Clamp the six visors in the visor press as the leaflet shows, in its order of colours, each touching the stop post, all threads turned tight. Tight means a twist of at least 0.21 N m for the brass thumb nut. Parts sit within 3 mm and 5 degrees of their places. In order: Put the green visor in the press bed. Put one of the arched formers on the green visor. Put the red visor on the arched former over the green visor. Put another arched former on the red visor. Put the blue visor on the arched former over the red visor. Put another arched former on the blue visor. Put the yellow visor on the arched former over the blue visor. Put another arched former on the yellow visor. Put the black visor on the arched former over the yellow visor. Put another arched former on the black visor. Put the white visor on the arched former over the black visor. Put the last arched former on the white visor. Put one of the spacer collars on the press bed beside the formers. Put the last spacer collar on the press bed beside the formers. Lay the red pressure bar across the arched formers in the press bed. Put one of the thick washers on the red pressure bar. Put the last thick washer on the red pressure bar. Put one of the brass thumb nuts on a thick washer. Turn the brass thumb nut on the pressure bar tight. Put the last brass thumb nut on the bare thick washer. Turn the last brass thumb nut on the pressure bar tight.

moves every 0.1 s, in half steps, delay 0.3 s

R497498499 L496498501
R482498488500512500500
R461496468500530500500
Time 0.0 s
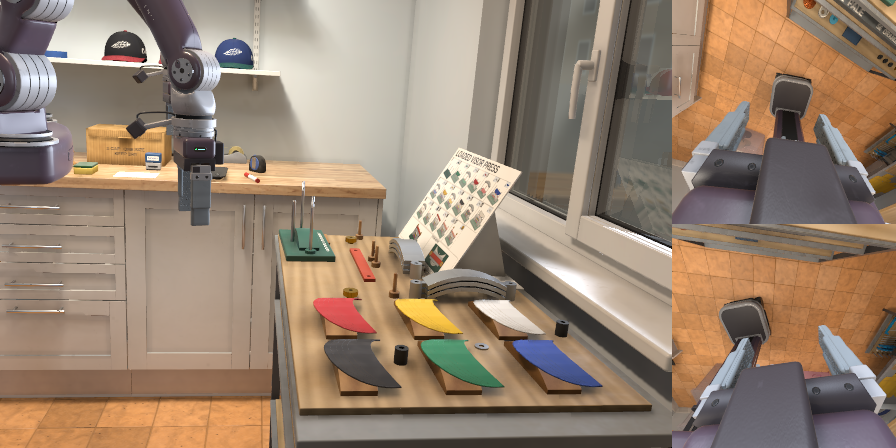C514 R444561498500600500541500409094e402450512 L403544634501600500541500409094e353440622

R442504450500546500500
R429520439500556500500 L497498499
R422530432500562500500
R421534430498564501500
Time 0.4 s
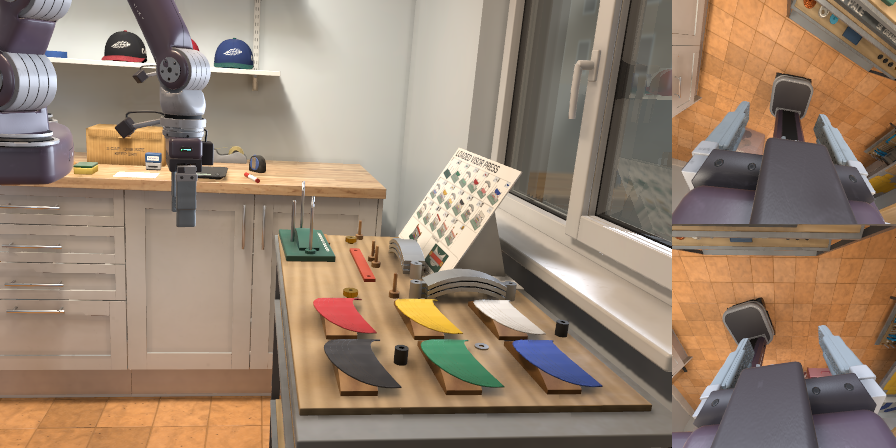C514 R439561493500600500527500404094e400449510 L403544634501600500541500409094e352440622

R422534432498564501500
R422534432498564501500
R419534432498564501500
R419534432498564501500
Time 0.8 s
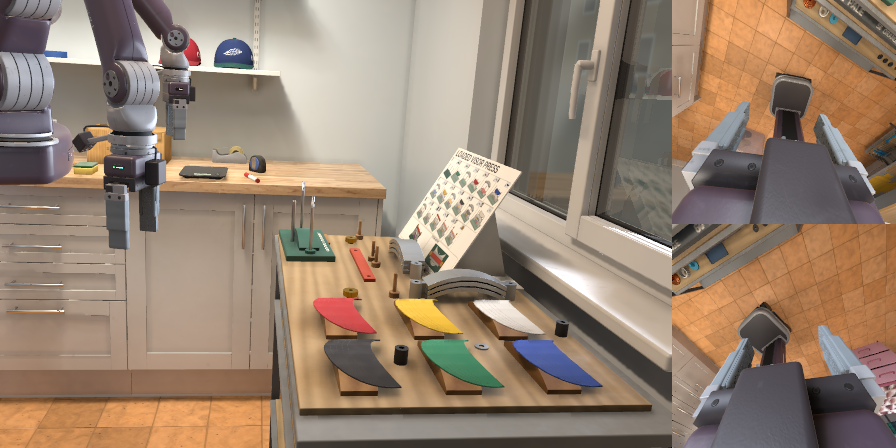C514 R423568479500600501482501402094e395450501 L403544634501600500541500409094e353440622

R421534430498564501500
R421534430498564501500
R421534430498564501500
R421534430497564502500
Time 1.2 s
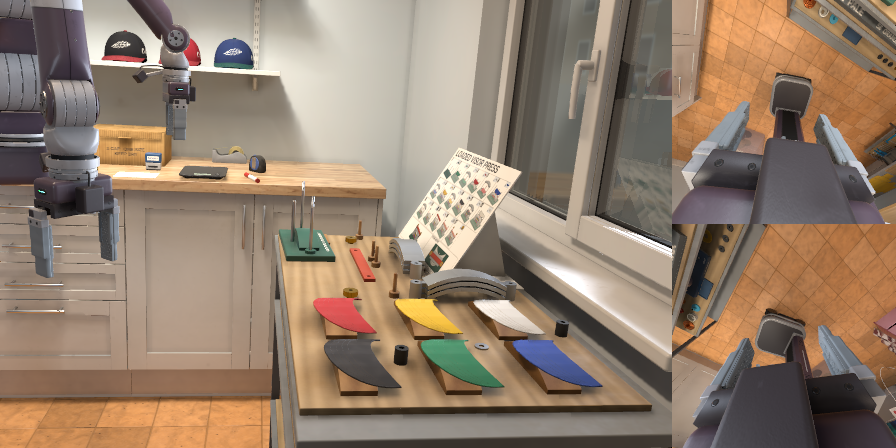C514 R406576464501600501439501421094e389454489 L403544634501600500541500409094e353440622

R421534430497564502500
R422534432498564501500
R431530438498556501500
R445524451498544501500
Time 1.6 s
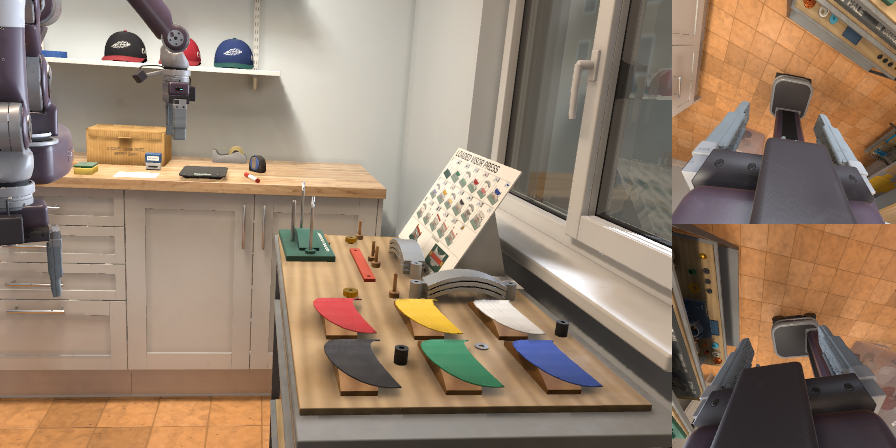C514 R390584449501600501410501457094e380461476 L402544634501600500541500409094e353440622

R464514469498528501500
R484504487497514502500
hold
hold
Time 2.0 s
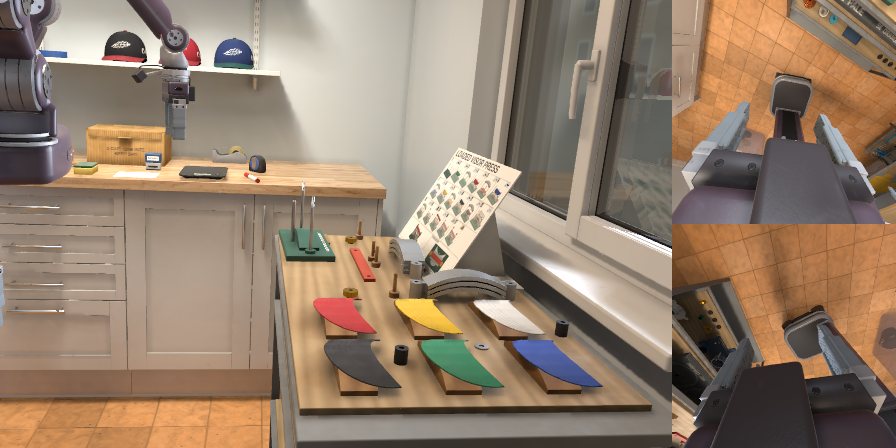C514 R377590437501600501400501493094e371469466 L402544634501600500541500409094e353440622

R501498502500498500500 L499500503
hold
B500499501
B501496506
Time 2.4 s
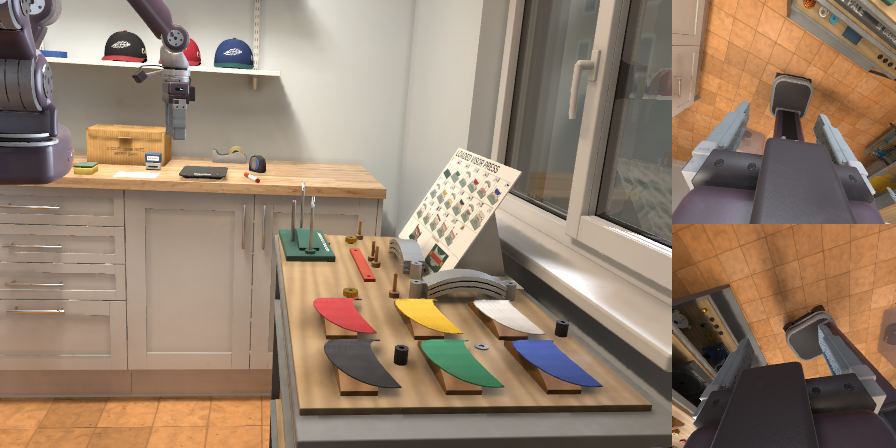C514 R376590436500600500400500497094e370469466 L402544634501600500541500409094e353440622

B502491514
B503484524
B504477533
B505471542
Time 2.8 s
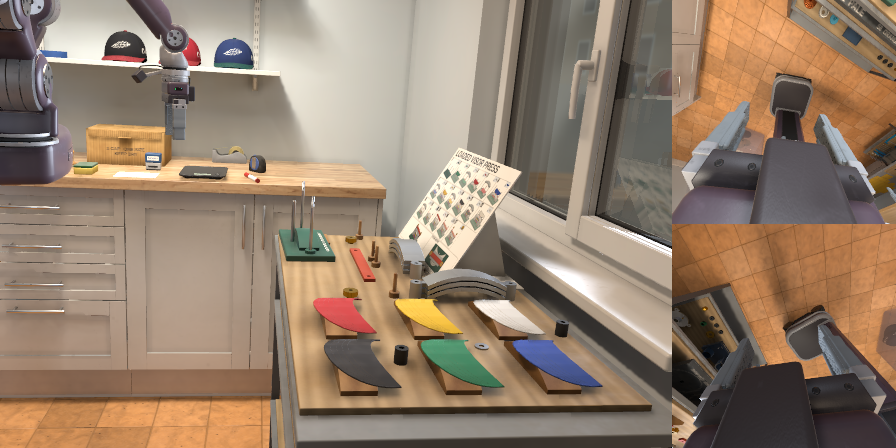C514 R378590436501600500400501495094e371470465 L402544634501600500542500409094e353440621

B507466551
R500500500 B508460558
B509456565
B511453571
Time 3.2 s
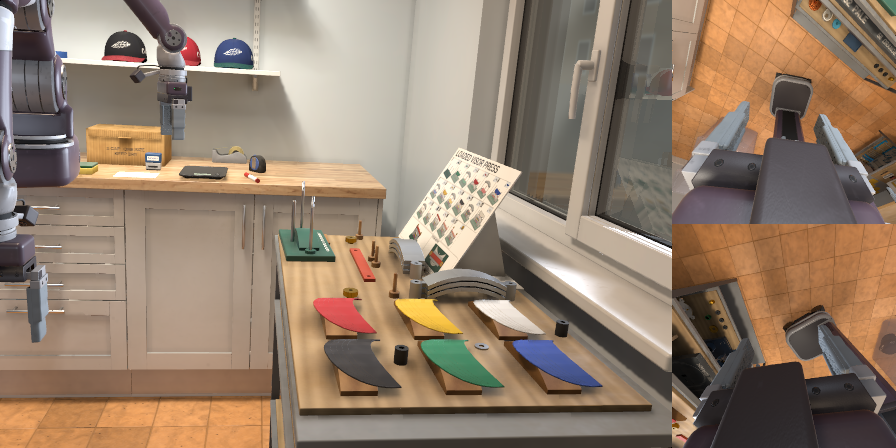C514 R397590434501600500401501484094e386470462 L400544633501600500551500414094e353440616

B512449575
B512447579
B513445581
B513444582
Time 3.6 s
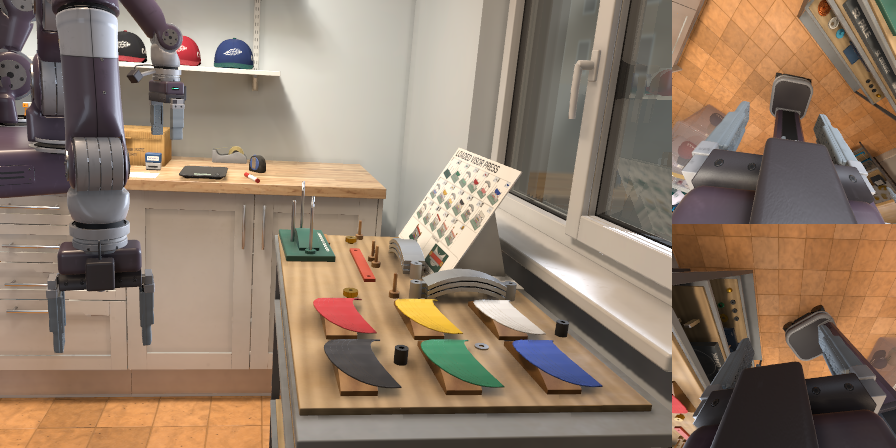C514 R434590435501600500406501465094e415470461 L397544631501600501567500426094e354440606

B513445582
B513446581
B512447579
B511449576
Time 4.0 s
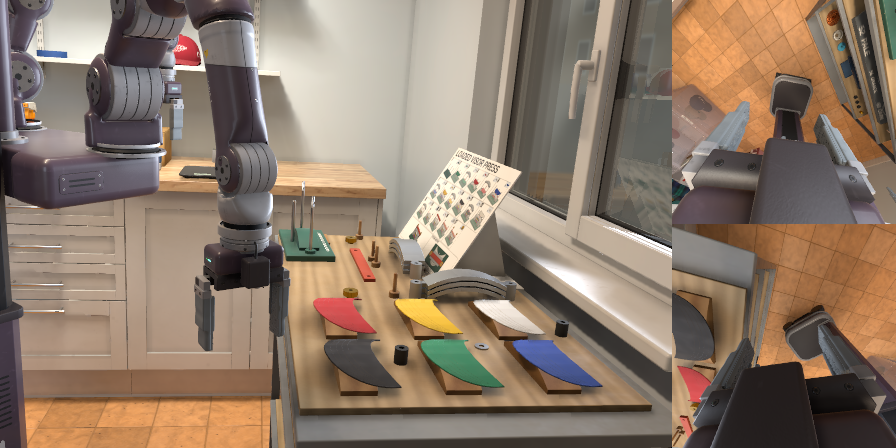C514 R478590446500600500418500443094e452470467 L395544628501600501583500444094e359440593

B511453571
B510456564
B508461558
B507466551
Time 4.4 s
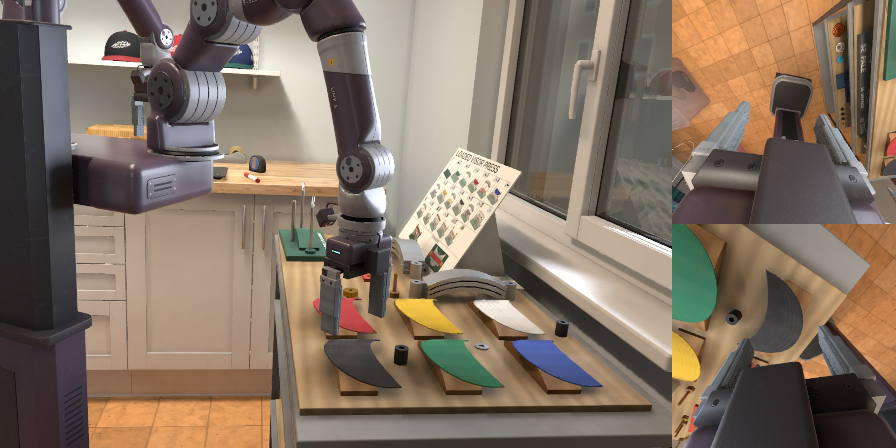C514 R515590467500600500433500426094e486469481 L393544624500600501594500465094e366440582

B506472542
B504477533
B503483524
B502490514
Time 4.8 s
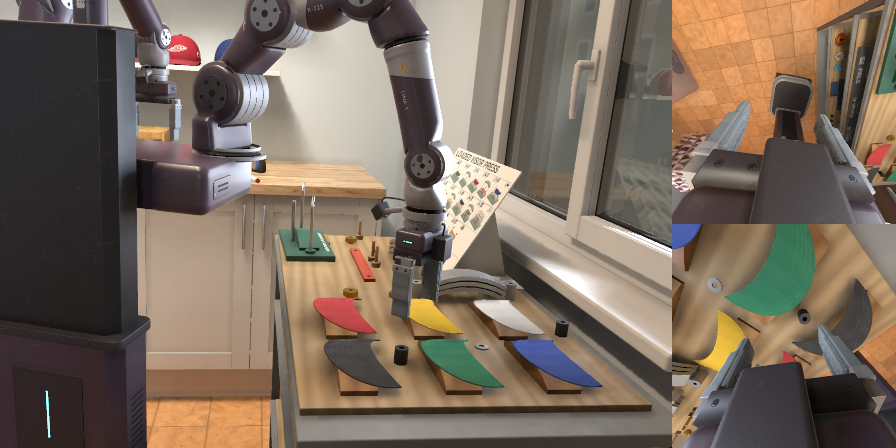C514 R539590486500600500446500416094e509469497 L392544622500600501598500481094e372440575

hold
hold
hold
hold
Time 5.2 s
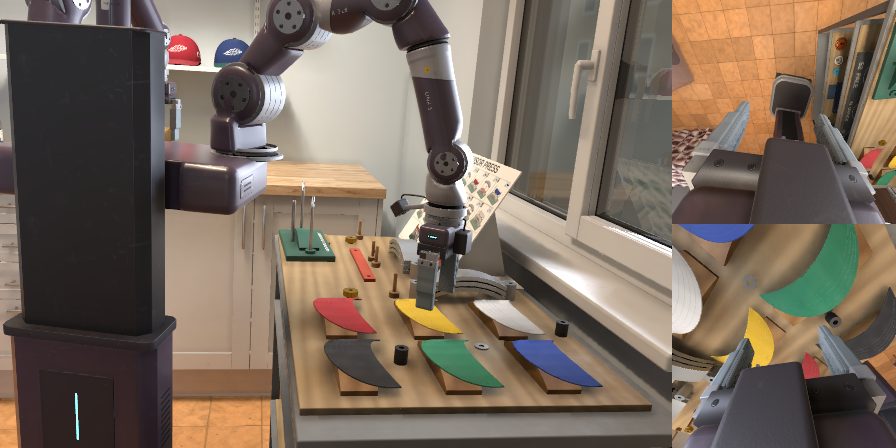C514 R547590495500600500451500413094e518469505 L392544621500600501599500487094e376440572

hold
hold
hold
hold
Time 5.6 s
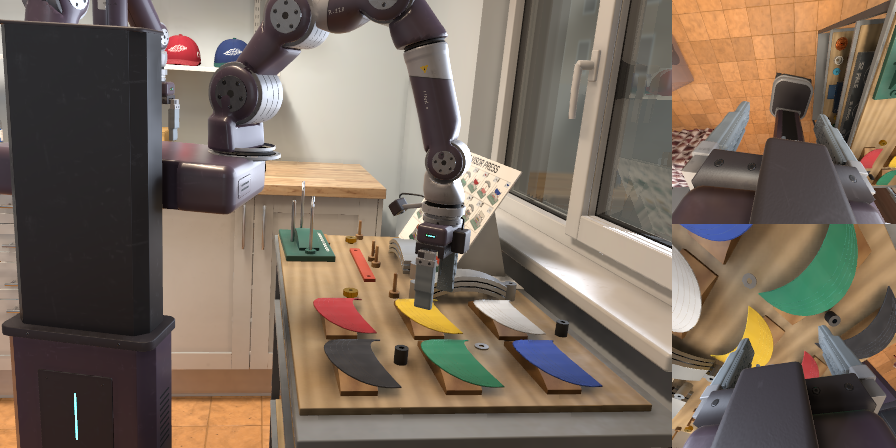C514 R546590495500600500451500413094e518469505 L391544621500600501599500487094e376440572

R500488478500514500492
R506482455500530500500
R513488433500542500500
R513500421500550500500
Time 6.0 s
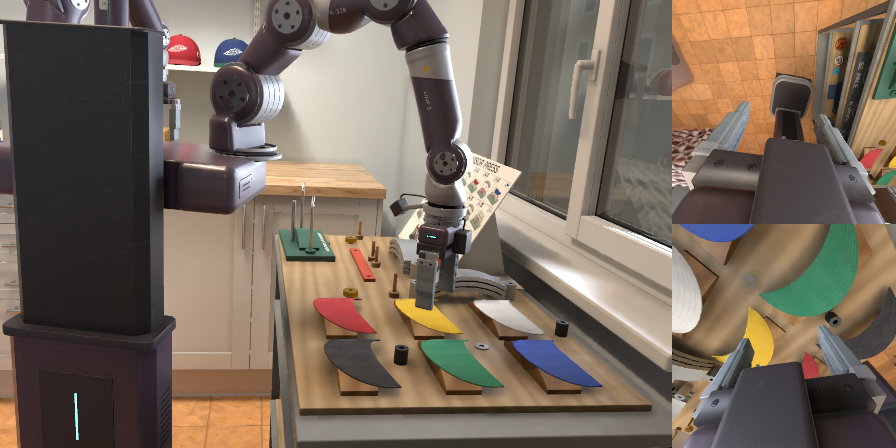C514 R546590494500600500450500413091e518469505 L392544621500600501599500487094e376440572

R513506416500556500500
R512506419498554501500
R511506434497544499500
R506504452497532499500
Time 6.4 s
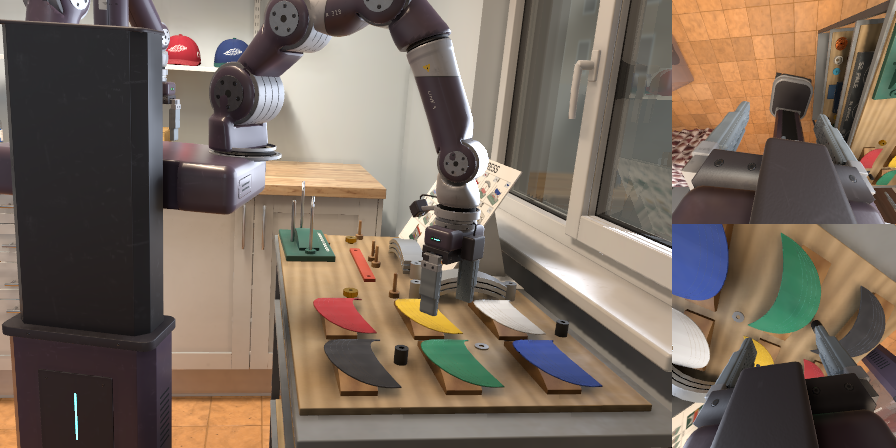C514 R549589479500600501425501434086e517471498 L392544621500600501599500487094e376440572

R502500474
R500498493499504498500
hold
hold
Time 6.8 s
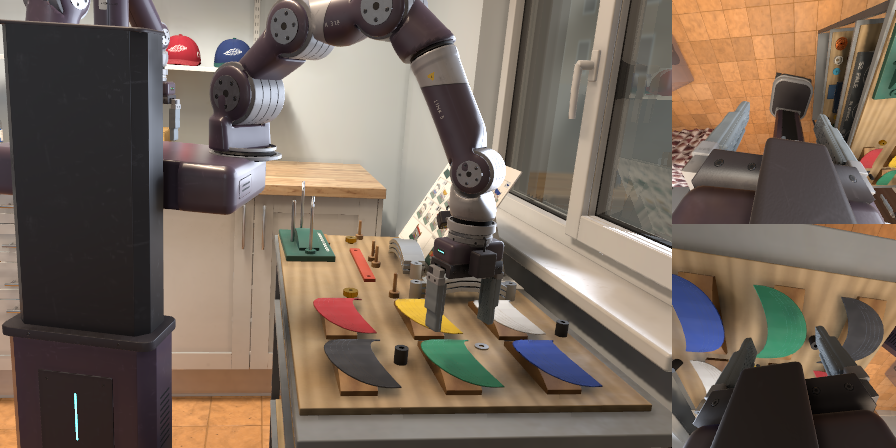C514 R551590467500600500409500459086e517476490 L392544621500600501599500487094e376440572

R498498501500500500500
hold
hold
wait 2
R498496501
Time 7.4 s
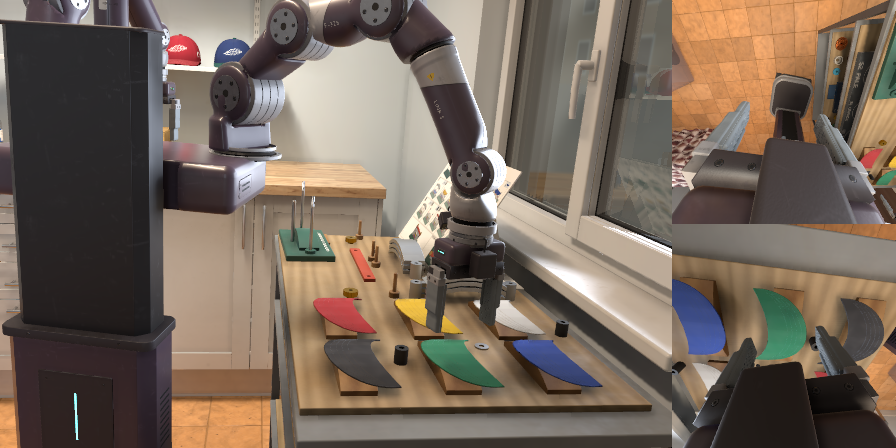C514 R551590466500600500409500459086e517476490 L392544621500600501599500487094e376440572

hold
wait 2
R497526492
R499552484
R500556486
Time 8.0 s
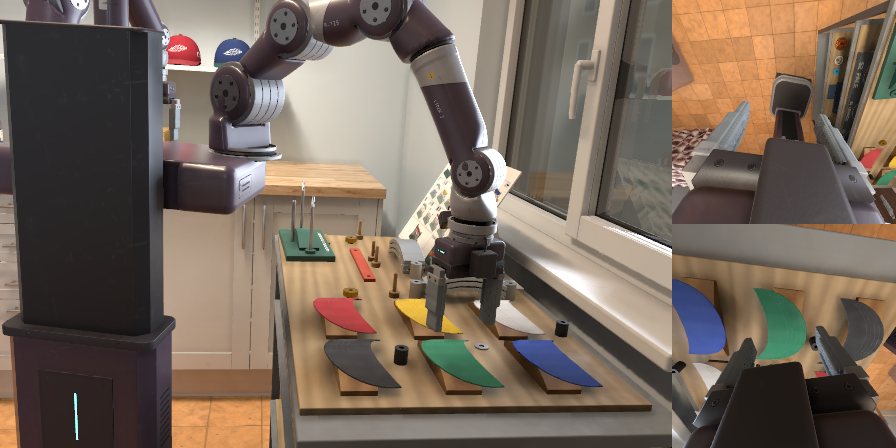C514 R551590466500600500409500459086e517476490 L392544621500600501599500487094e376440572

R498548494
R497538499
R498526501
R497514502
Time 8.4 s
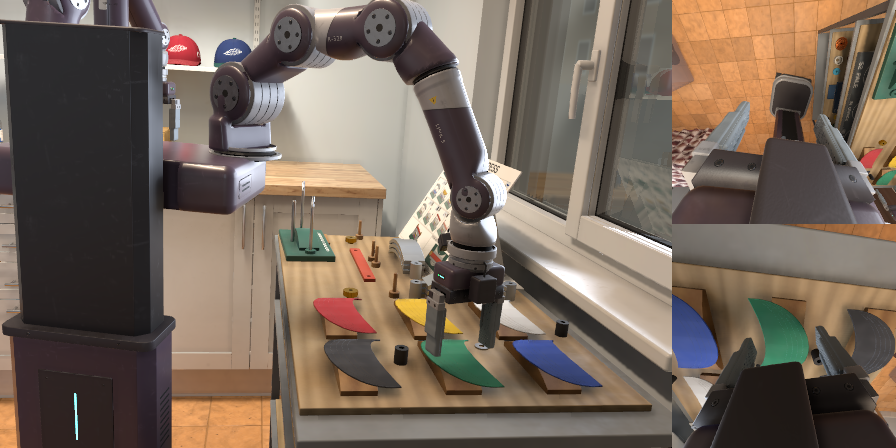C514 R552600464500600500409500459086e519484487 L392544621500600501599500487094e376440572

hold
hold
hold
R500498500500500500460
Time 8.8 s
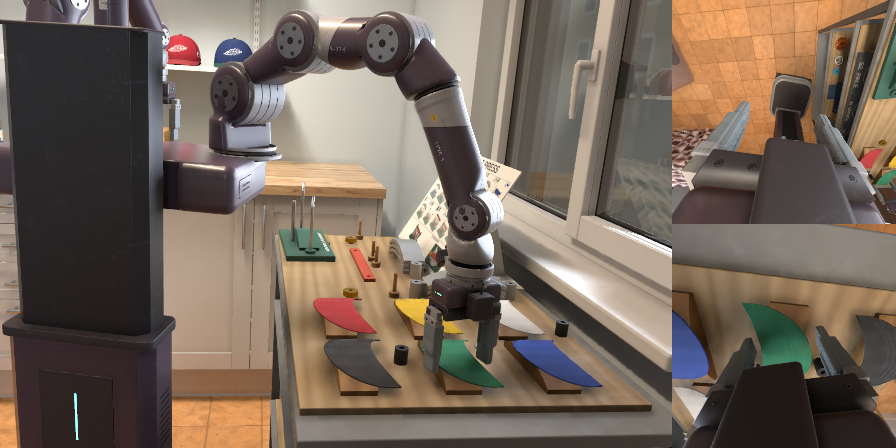C514 R551605464500600500409500459086e520489486 L392544621500600501599500487094e376440572

R500498500500500500460
R498496501500500500460
R498496501500500500490
R498498501500500500490
R498498501500500500490
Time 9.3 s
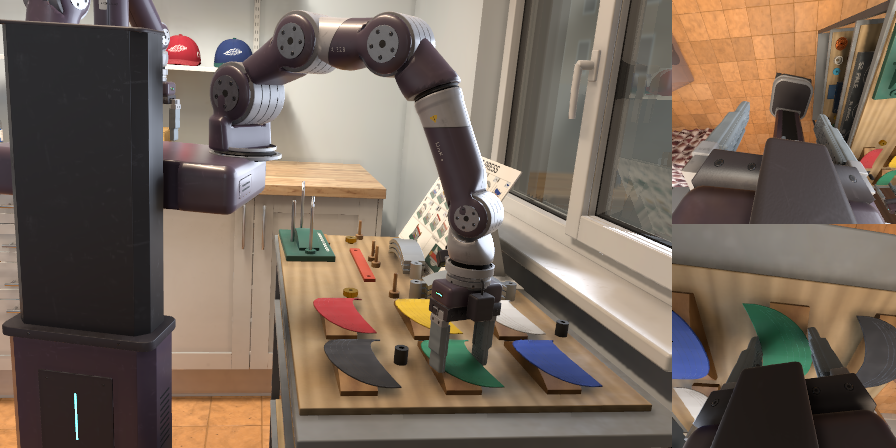C514 R551605464500600500409500459066e520489486 L392544621500600501599500487094e376440572

hold
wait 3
R498476501
R495454506500498500500
R479446534500482500500
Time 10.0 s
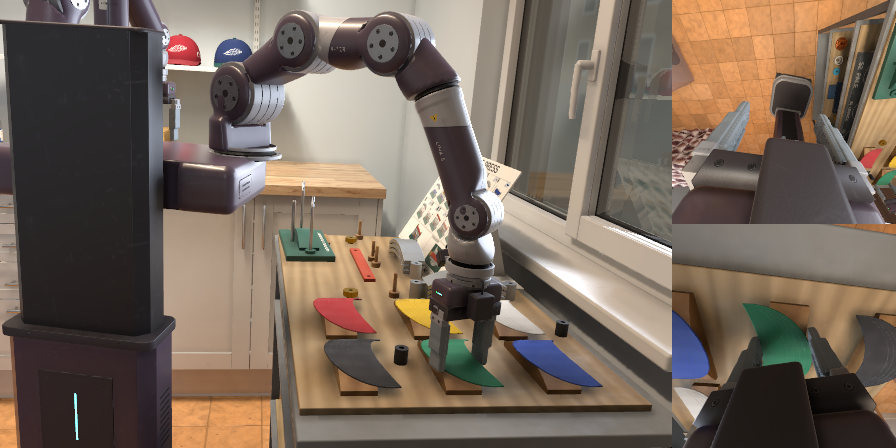C514 R551605464500600500409500459066e520489486 L392544621500600501599500487094e376440572

R464454564500462500500
R452468586500448500500
R447480599501442502500
R443484602501440502500
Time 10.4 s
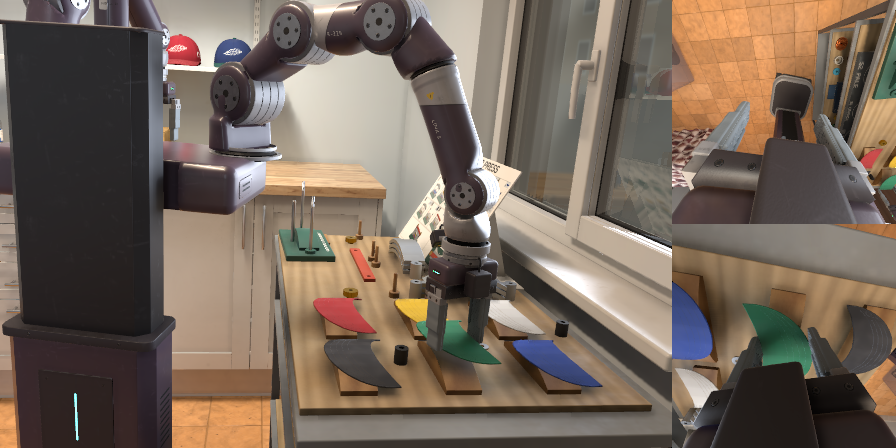C514 R549596468500600500413500451066e518481488 L392544621500600501599500487094e376440572

R443484602501440502500
R442482600501440502500
R442480600501440502500
R442478600501440502500
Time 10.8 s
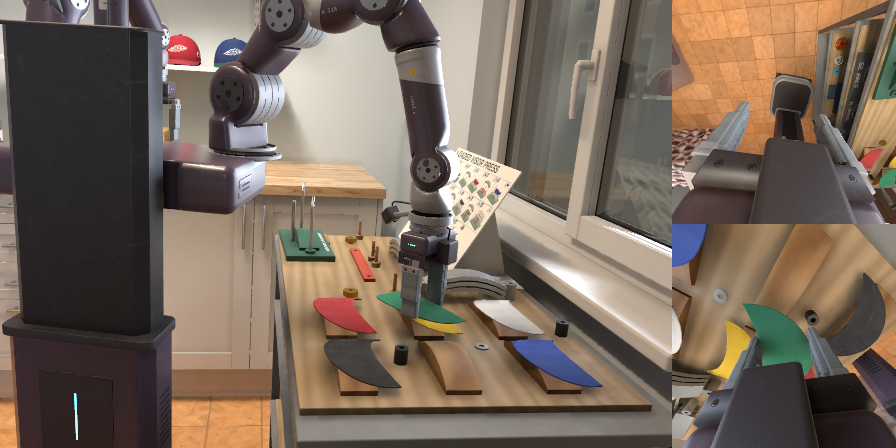C514 R539592489501600499441500420066e515470499 L392544621500600501599500487094e376440572

R442478600502440503500
R444478599501440502500
R444478599501440502500e464476575 Le500498500
R442478600501438502500e449480578 Le500496500
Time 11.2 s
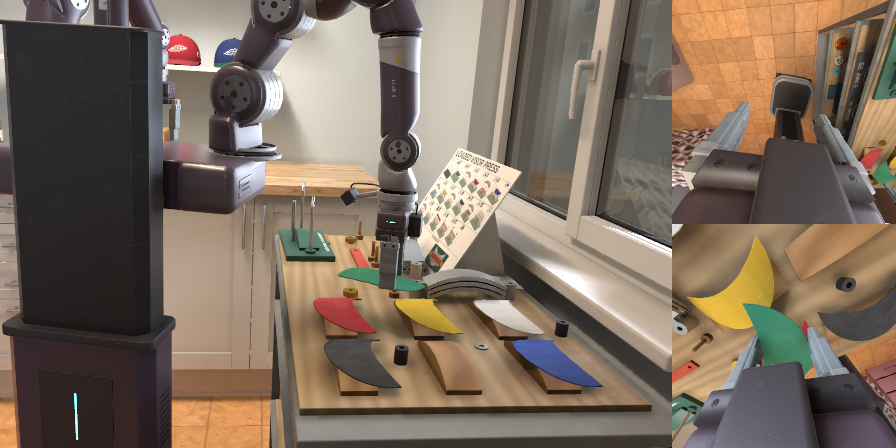C514 R527588510501600499481499402066e512463513 L392544621500600501599500487094e376440572

R440480599501440502500e451482574
R440480599503440501500e446482571 Le499502498
R442480600503440501500e451482567
R442480600502440503500e455482565
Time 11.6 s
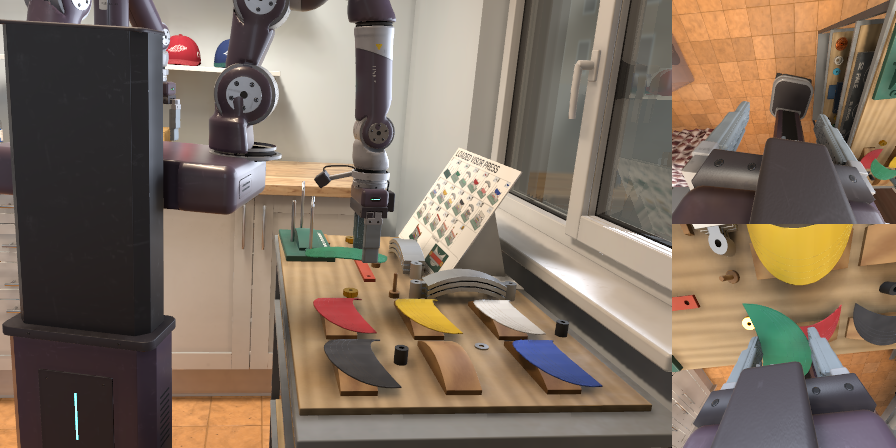C514 R516583531500600499525499403066e503458529 L392544621500600501599500487094e376440572

R444478599502440503500e452482562
R444478599501440502500
R444476599501438502500
R445476600502440503500
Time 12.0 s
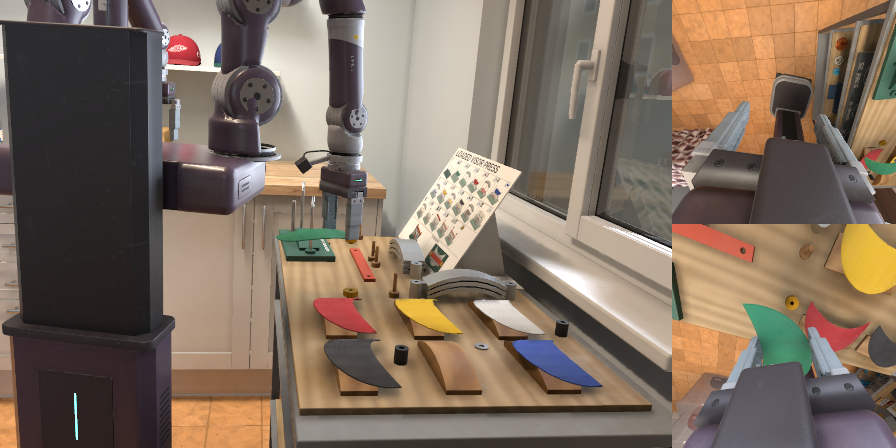C514 R505579552501600499564499423066e492454543 L392544621500600501599500487094e376440572

R445478600502440503500
R444478599502440503500
R445478600502440503500
R445478600502440503500
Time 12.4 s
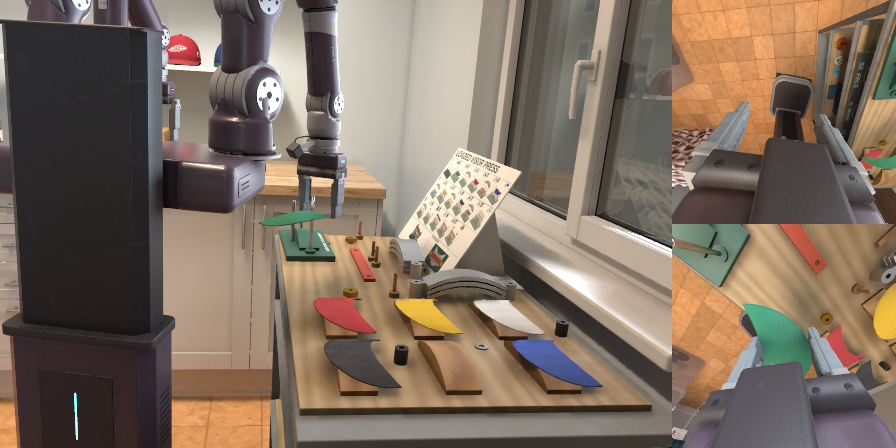C514 R494574574501600499590498457066e481451555 L392544621500600501599500487094e376440573

R444478599502440503500
R446476598502440503500
R447476597501442502500
R454480582501450502500
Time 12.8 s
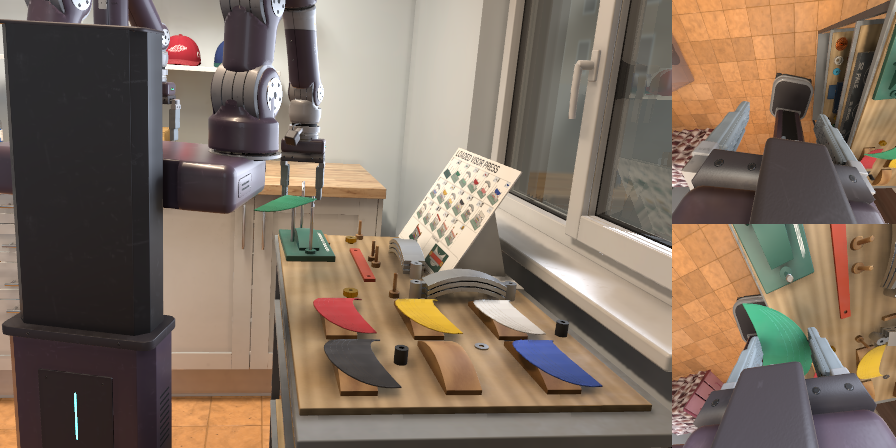C514 R483569595501600499600499501066e472450563 L392544621500600501599500487094e376440573

R465486563501462502500
R482492534503478501500
hold
hold
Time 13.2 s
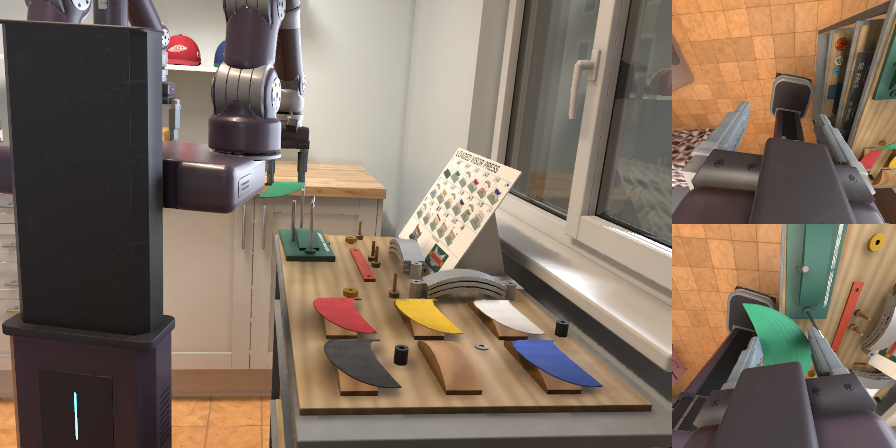C514 R473565612500600499594500535066e466452571 L392544621500600501599500487094e376440573

hold
R499498498
hold
hold
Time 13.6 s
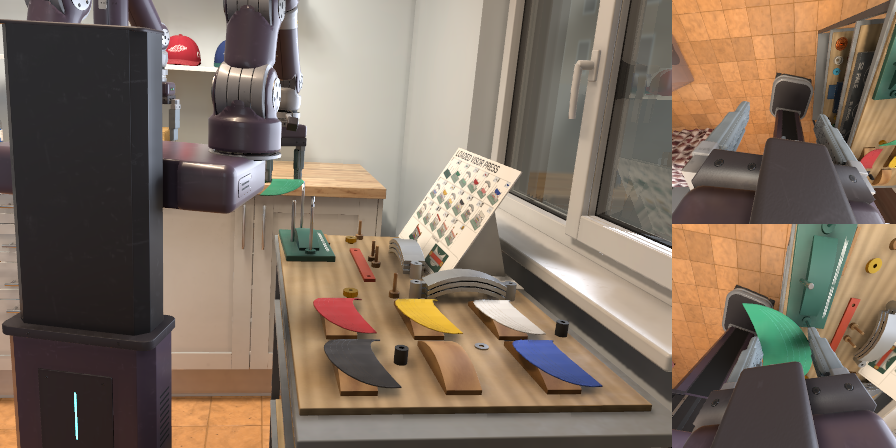C514 R471564617500600500590500544066e465453573 L392544621500600501599500487094e376440572

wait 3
R499498496
R501500494
hold
R501498497
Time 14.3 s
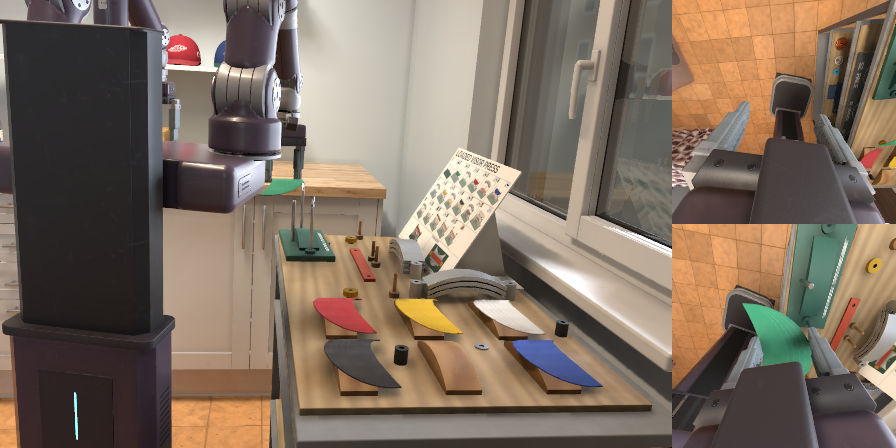C514 R471564617500600500590500544066e465453573 L392544621500600501599500487094e376440573

hold
hold
R515498529
R529498560
R539500582
